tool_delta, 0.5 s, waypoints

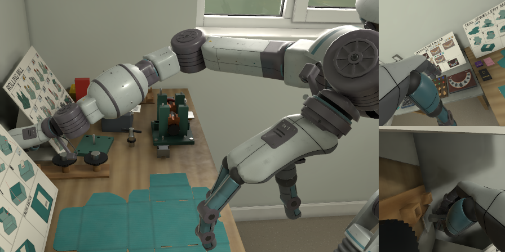R -521 705 1112, -51 68 53, -82 -21 -53, 9, tips 22 43 153, 34 73 154, 9 71 153. L 109 386 455, 0 100 0, 93 0 37, 119, tips 21 14 152, 30 -130 154, 6 -130 154. Base. Camera 758, 2 47 88, 100 -5 0

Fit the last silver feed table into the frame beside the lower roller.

R476498466500500500491t503529488i496482493m499487494 L500500500
